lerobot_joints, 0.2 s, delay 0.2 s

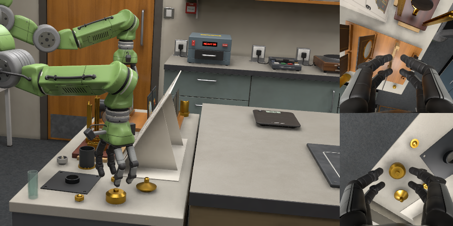R joints 12 40 -12 70 139 120 -8, 594 -308 74, -1 0 -100, -70 71 0, 56, tips 18 -36 147, 18 36 146, -18 36 146, -18 -36 146. L joints 23 -7 62 54 56 -142 49, 485 373 171, 0 0 -100, -96 -30 0, 17, tips 18 16 147, 18 -16 147, -18 -16 147, -18 15 146. Torso joints 820. Base. Camera 818 -1436 543, -8 97 -25, 99 9 6
{"right_j1.pos": 12.0, "right_j2.pos": 39.8, "right_j3.pos": -12.2, "right_j4.pos": 69.5, "right_j5.pos": 138.6, "right_j6.pos": 120.4, "right_j7.pos": -7.9, "right_grip.pos": 44, "right_thumb_x.pos": 18.4, "right_thumb_y.pos": -36.2, "right_thumb_z.pos": 146.8, "right_index_x.pos": 18.4, "right_index_y.pos": 35.8, "right_index_z.pos": 146.5, "right_middle_x.pos": -18.4, "right_middle_y.pos": 35.8, "right_middle_z.pos": 146.5, "right_ring_x.pos": -18.4, "right_ring_y.pos": -35.9, "right_ring_z.pos": 146.4, "left_j1.pos": 23.5, "left_j2.pos": -6.5, "left_j3.pos": 62.1, "left_j4.pos": 54.3, "left_j5.pos": 55.6, "left_j6.pos": -142.2, "left_j7.pos": 49.3, "left_grip.pos": 13, "left_thumb_x.pos": 18.4, "left_thumb_y.pos": 16.0, "left_thumb_z.pos": 147.0, "left_index_x.pos": 18.4, "left_index_y.pos": -16.5, "left_index_z.pos": 147.0, "left_middle_x.pos": -18.4, "left_middle_y.pos": -16.0, "left_middle_z.pos": 146.9, "left_ring_x.pos": -18.4, "left_ring_y.pos": 15.4, "left_ring_z.pos": 146.2, "t1.pos": 819.6, "forward.pos": 0.0, "left.pos": 0.0, "turn_left.pos": 0.0}

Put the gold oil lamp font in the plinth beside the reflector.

{"right_j1.pos": 11.4, "right_j2.pos": 39.2, "right_j3.pos": -12.2, "right_j4.pos": 69.6, "right_j5.pos": 139.8, "right_j6.pos": 118.6, "right_j7.pos": -6.7, "right_grip.pos": 45, "right_thumb_x.pos": 18.4, "right_thumb_y.pos": -36.3, "right_thumb_z.pos": 146.8, "right_index_x.pos": 18.4, "right_index_y.pos": 35.5, "right_index_z.pos": 147.0, "right_middle_x.pos": -18.4, "right_middle_y.pos": 35.5, "right_middle_z.pos": 147.0, "right_ring_x.pos": -18.4, "right_ring_y.pos": -35.5, "right_ring_z.pos": 147.0, "left_j1.pos": 23.3, "left_j2.pos": -6.7, "left_j3.pos": 62.1, "left_j4.pos": 54.6, "left_j5.pos": 55.3, "left_j6.pos": -142.0, "left_j7.pos": 49.3, "left_grip.pos": 13, "left_thumb_x.pos": 18.4, "left_thumb_y.pos": 16.7, "left_thumb_z.pos": 146.2, "left_index_x.pos": 18.4, "left_index_y.pos": -17.1, "left_index_z.pos": 147.2, "left_middle_x.pos": -18.4, "left_middle_y.pos": -16.3, "left_middle_z.pos": 147.0, "left_ring_x.pos": -18.4, "left_ring_y.pos": 15.5, "left_ring_z.pos": 146.2, "t1.pos": 819.6, "forward.pos": 0.1, "left.pos": -0.1, "turn_left.pos": 0.0}
